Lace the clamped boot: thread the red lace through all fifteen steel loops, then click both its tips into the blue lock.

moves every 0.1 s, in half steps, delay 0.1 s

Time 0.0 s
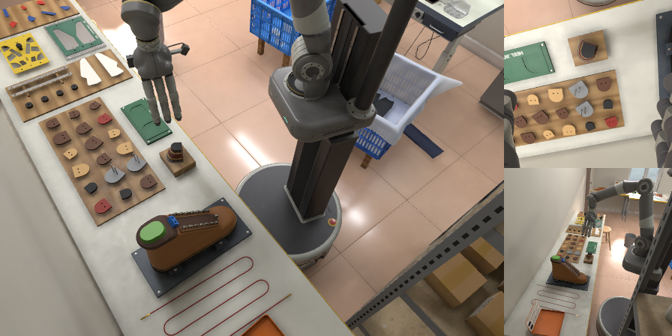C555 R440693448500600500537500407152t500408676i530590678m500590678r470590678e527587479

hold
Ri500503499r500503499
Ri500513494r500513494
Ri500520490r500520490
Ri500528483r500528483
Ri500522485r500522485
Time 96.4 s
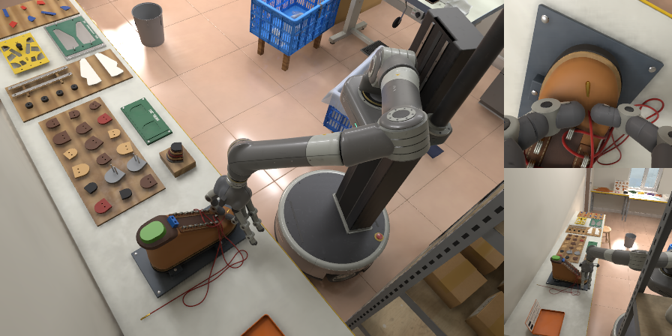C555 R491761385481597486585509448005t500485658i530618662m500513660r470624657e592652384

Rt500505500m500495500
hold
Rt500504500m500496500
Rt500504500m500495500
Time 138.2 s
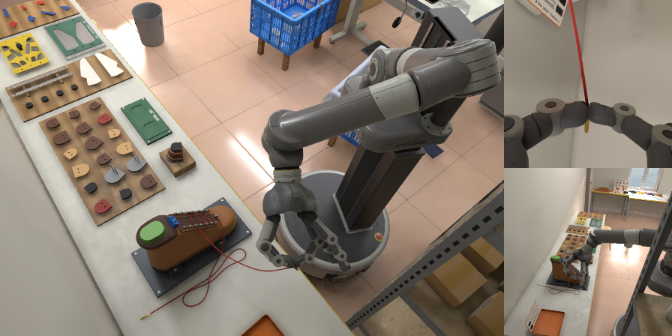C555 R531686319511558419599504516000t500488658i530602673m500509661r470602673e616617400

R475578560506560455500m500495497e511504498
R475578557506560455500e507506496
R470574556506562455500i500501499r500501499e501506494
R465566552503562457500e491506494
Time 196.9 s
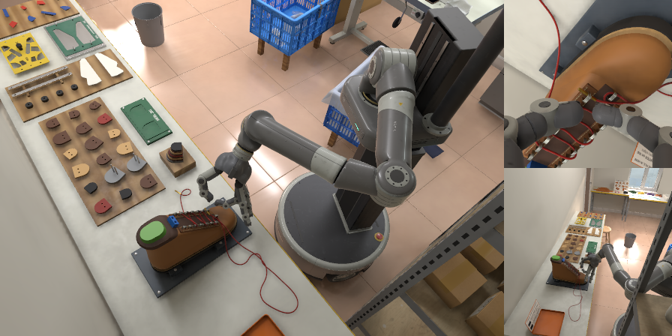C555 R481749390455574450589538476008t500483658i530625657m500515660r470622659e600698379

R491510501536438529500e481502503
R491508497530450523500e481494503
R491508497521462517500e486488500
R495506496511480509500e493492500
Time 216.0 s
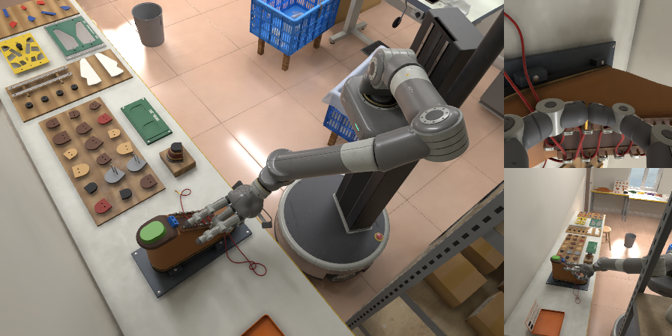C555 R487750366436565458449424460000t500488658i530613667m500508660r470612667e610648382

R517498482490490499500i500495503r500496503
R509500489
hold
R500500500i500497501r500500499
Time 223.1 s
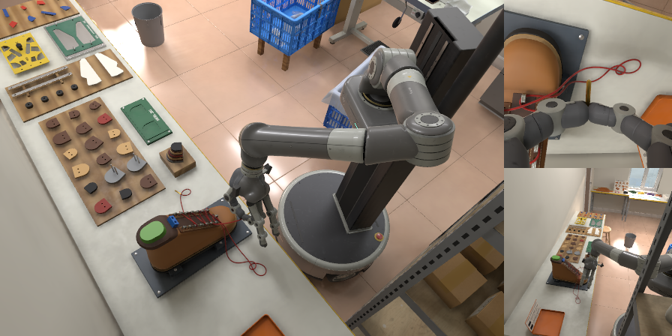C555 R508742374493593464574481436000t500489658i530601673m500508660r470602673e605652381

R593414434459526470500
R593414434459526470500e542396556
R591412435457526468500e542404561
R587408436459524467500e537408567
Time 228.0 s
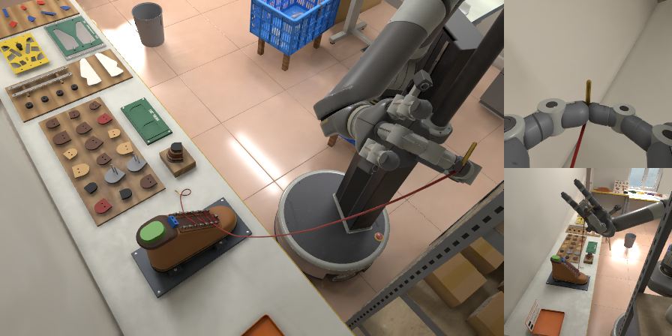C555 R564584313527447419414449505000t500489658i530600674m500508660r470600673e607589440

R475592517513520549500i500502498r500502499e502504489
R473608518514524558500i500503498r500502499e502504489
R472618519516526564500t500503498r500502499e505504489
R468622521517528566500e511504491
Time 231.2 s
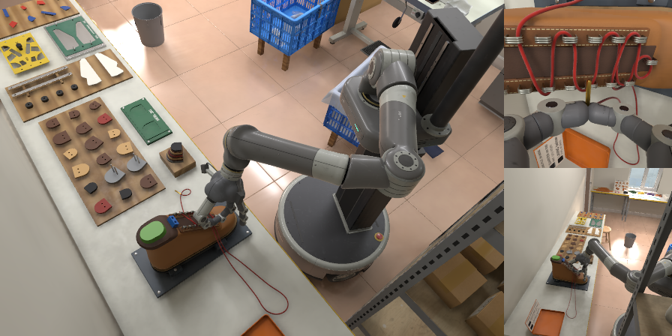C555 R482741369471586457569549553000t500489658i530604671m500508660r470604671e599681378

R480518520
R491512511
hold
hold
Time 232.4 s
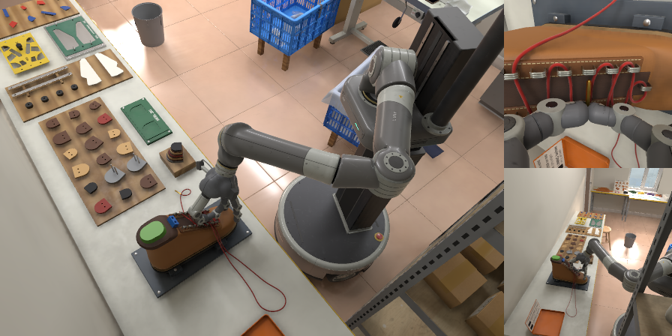C555 R478744373470586458569550553000t500489658i530604671m500508660r470604671e594684379

R487508509500496500500
R488504510500494500500
R490500514498494501500
R491500515498492504500
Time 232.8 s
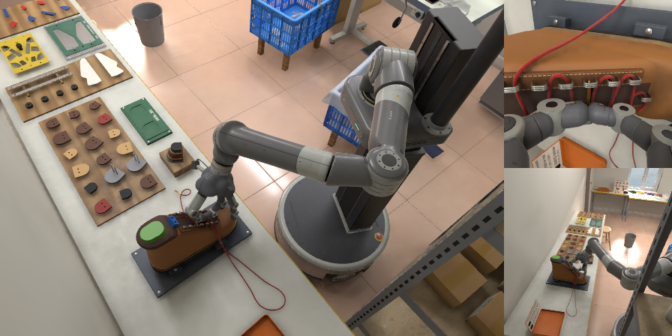C555 R475745375472586456567550555000t500489658i530605671m500508660r470604671e590684380

R493502514500488507500
R493502512504486509500
R494504509512496514500
R496504505515504516500
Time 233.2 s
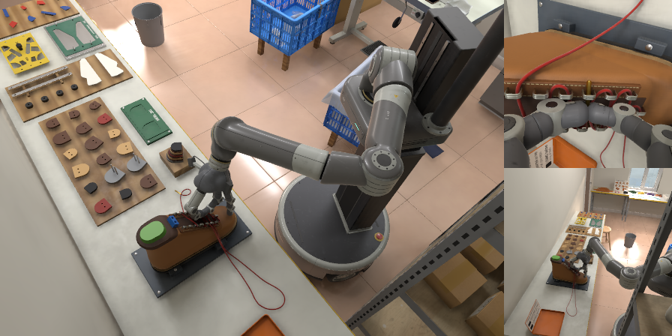C555 R473746377471585455559553561000t500489658i530605671m500508660r470604671e588685381

R501500502512506511500
Ri500501499m500495498r500501500
Rt500503499i500503498m500496498r500503499
Ri500504498r500504498
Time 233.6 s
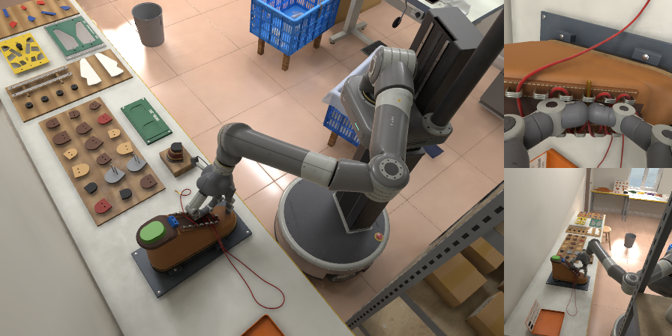C555 R473746378464585462558552563000t500489658i530605671m500508660r470605671e594691380

Ri500504498
Rt500501499i500505497m500498498r500505496
Rt500497499i500510493m500502499r500511492
Rt500494499i500514489m500506499r500514489
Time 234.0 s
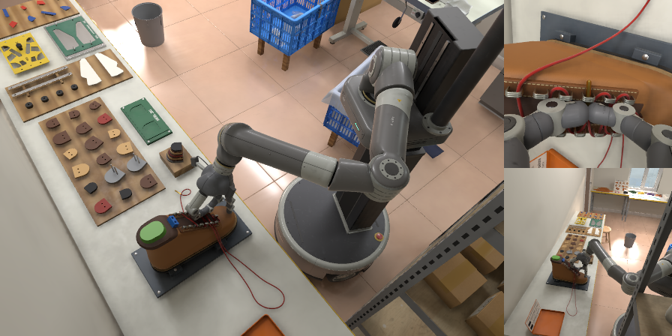C555 R473746378464585462558552563000t500489658i530611668m500508660r470610668e594691380

Rt500494500i500512490m500506500
Rt500495500m500505500r500507494
Rt500496501m500504501r500504497
hold
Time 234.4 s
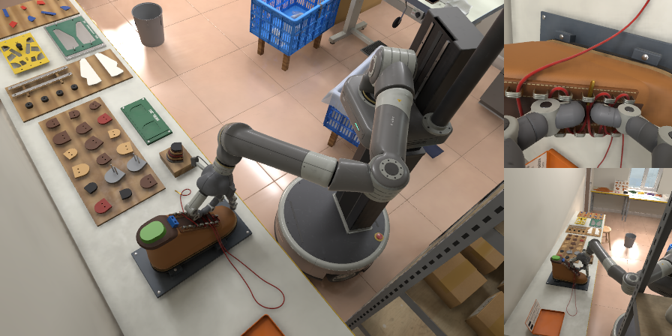C555 R473746378464585462558552563006t500484658i530624657m500513659r470623658e594691380

Rm500503501
hold
Rt500499500
R503496505m500502501
R507490510497502499500
R502488518491506497500t500501500i500500501m500499500r500499501e493486500
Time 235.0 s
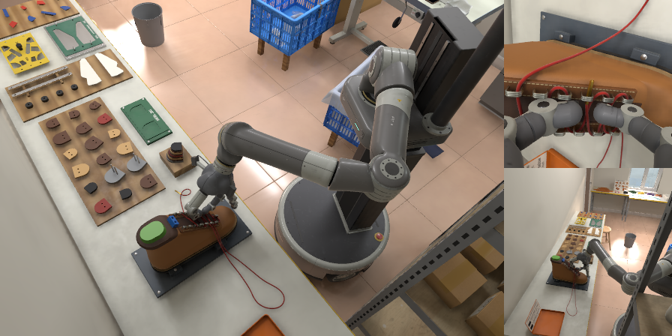C555 R474746378464585462558552563011t500482658i530624657m500516660r470625657e594690380

R495492525487510494500t500503499i500496503m500496498r500493506e481484503
R487496528484514494500i500493506
R485496524484514494500t500501500i500501500m500499500r500501499
R492498517489510495500m500501501
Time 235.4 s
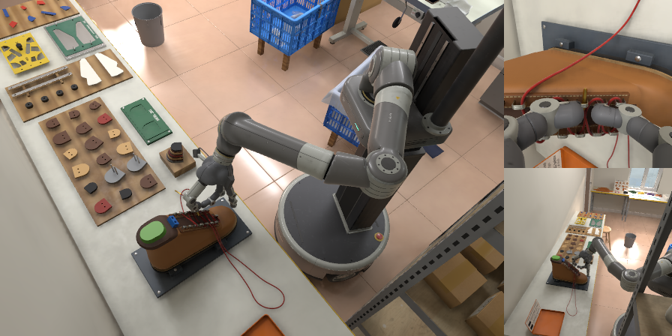C555 R472744383464582457565556551006t500484657i530620660m500513659r470619661e591687380

R497500507r500505496
hold
hold
R493506497
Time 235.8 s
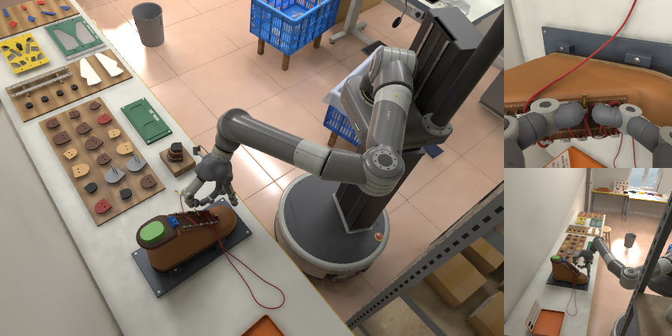C555 R471744385464582455567556548007t500484658i530624657m500514660r470625657e589684380

R488514493499500503500
R489514491
R493510493
R494508494
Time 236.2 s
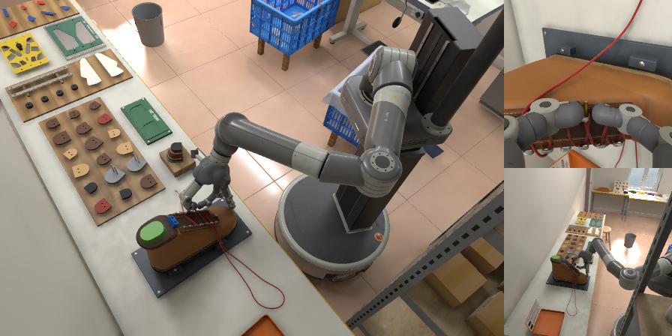C555 R469746383463581455567557548007t500484658i530624657m500514660r470625657e588686381

R493508497
hold
Rt500499501r500499501
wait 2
Rt500504501m500496500r500499500
hold
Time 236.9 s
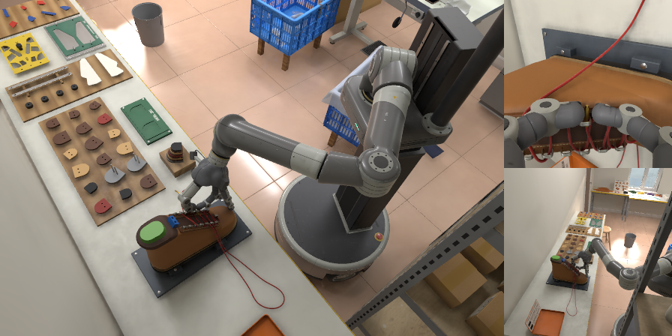C555 R469747383463581455567557548007t500484657i530624657m500514660r470625656e587687381

Rm500495500
Rt500504500m500495500
Rt500504500m500495500
Rt500499500m500495500
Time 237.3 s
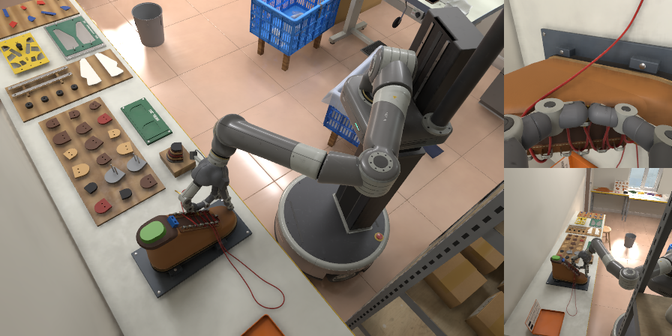C555 R469747383463582455567556548000t500488658i530624657m500509660r470623658e587687381

Rt500500499i500499501m500498498r500501499
Rt500501498i500493506m500497497r500497502
R497500499501498502500r500495504
R493496504503498498500t500503499i500492506m500496498r500494505
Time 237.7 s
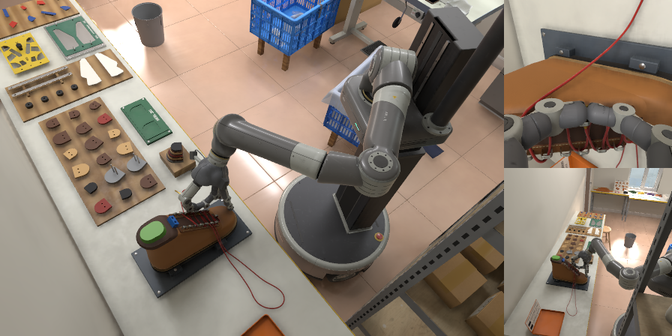C555 R469747383464582455567556548000t500488658i530623659m500508660r470623659e587687381

R489494512508500497500i500492506r500494505
R485494522512504500500i500492506
R485494524515504505500i500492505
R484494523516506506500
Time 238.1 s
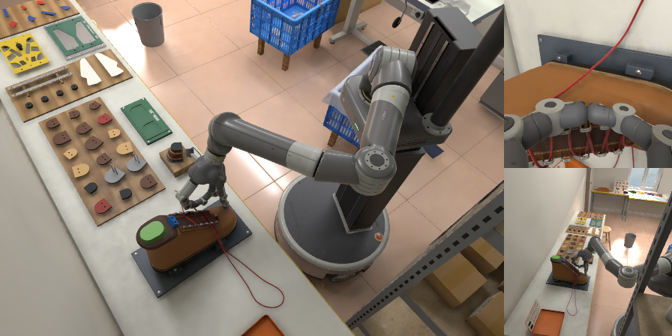C555 R467747385466584459568552551000t500488658i530614666m500508660r470613667e584686382

R488498518513506506500
R494498509i500498501r500501499
hold
hold
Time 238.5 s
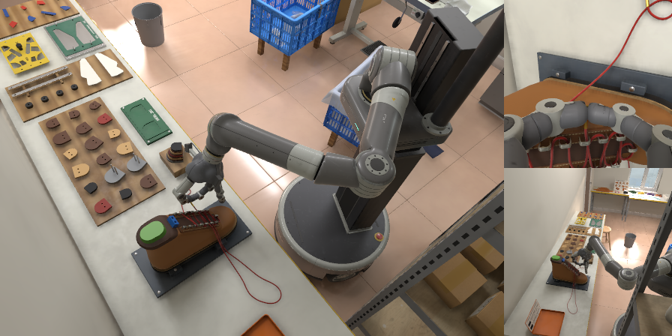C555 R464746390461587469569550553000t500488658i530607670m500508660r470612668e585690382

hold
R507502517496516493500i500498501e502496499
R516504532490532485500i500497502r500503498e499482498
R531506540484546479500i500496502m500495497r500502498e507474496
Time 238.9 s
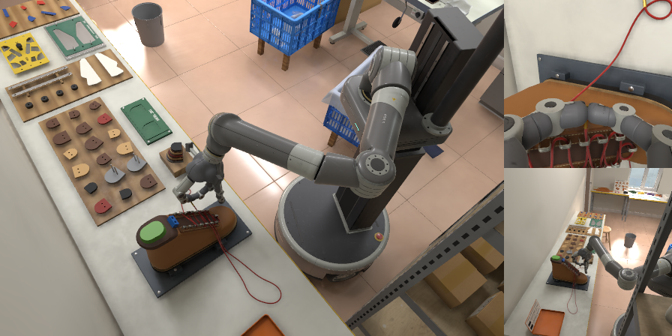C555 R464746391461587470572549549000t500488658i530606670m500508660r470609669e585690382

R541510537482556476500i500496502e519468492
R551518531483562475500r500501499
R560524522485566474500i500498501r500495503
R564526520485566474500
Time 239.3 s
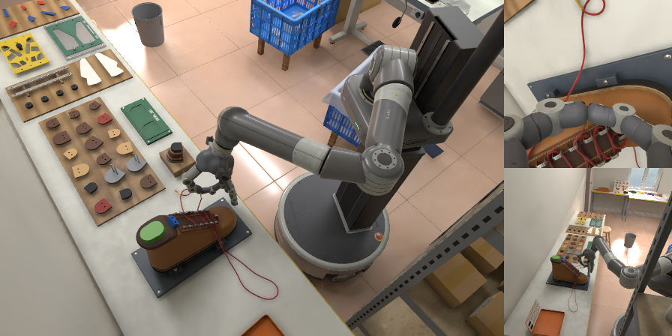C555 R473748399465590474592539509000t500488658i530601673m500508660r470611668e589683380

R564522518485564474500e533470492
R563522519485564474500r500496502
R559522514486566476500
R544516495486566476500r500497502e519462500
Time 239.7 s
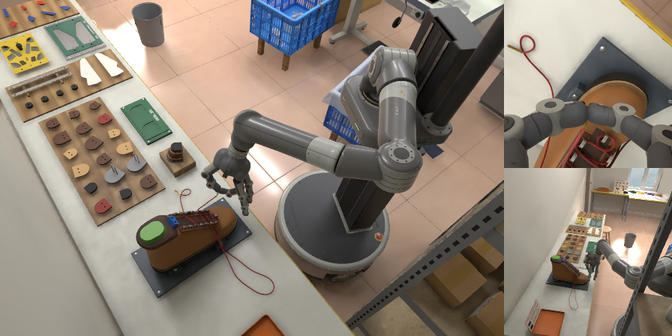C555 R487754404471593479589519459000t500488658i530600673m500508660r470605671e597675378

R525512476487564477500r500496502e513466501
R505508453491562479500e502472503
R493504442492560481500t500503498r500499500e499476503
R493504445492552484500r500499500e495480503
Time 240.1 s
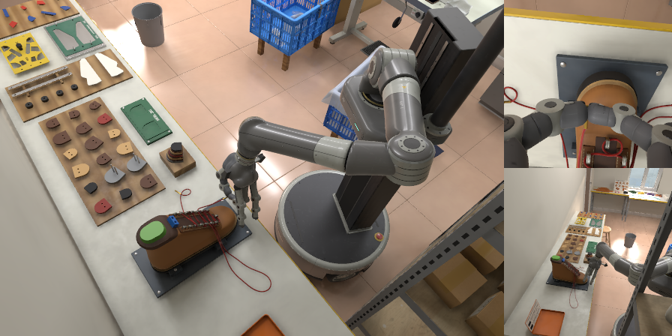C555 R494757399477596483560500420000t500488658i530600673m500508660r470600674e600667379

R495508456494542487500
R502516474497526492500
R509522492498510497500
R513520501
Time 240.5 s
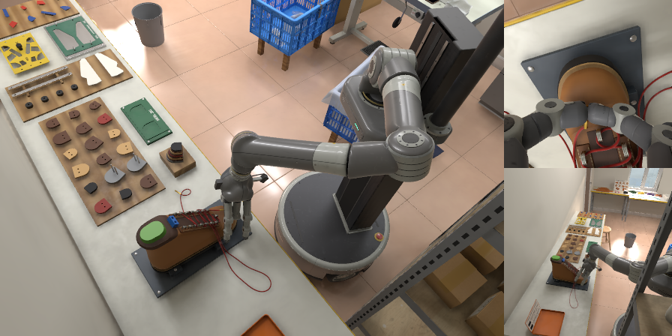C555 R493759389481597486531492405000t500488658i530600673m500508660r470599674e599665379

R511514502
R507508500500500500500
R503502501
hold
